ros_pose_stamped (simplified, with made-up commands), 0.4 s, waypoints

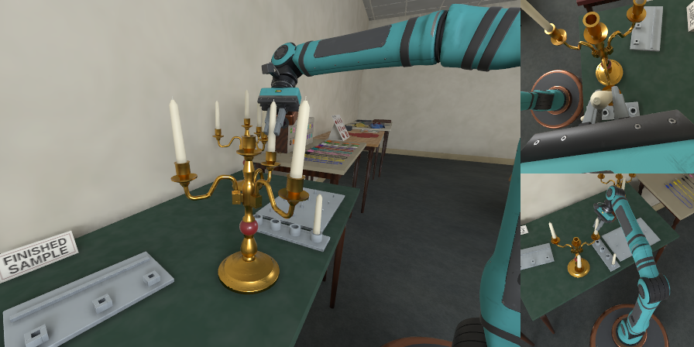R 570 190 344, -27 48 -83, 87 50 0, 18. Base. Camera 67 605 411, 77 -58 -28, -60 -80 1
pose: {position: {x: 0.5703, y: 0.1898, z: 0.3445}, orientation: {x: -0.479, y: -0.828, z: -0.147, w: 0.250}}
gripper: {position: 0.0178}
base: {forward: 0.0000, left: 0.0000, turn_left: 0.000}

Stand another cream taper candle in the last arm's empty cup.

pose: {position: {x: 0.5716, y: 0.1870, z: 0.3304}, orientation: {x: -0.478, y: -0.826, z: -0.152, w: 0.259}}
gripper: {position: 0.0100}
base: {forward: 0.0000, left: -0.0001, turn_left: 0.000}
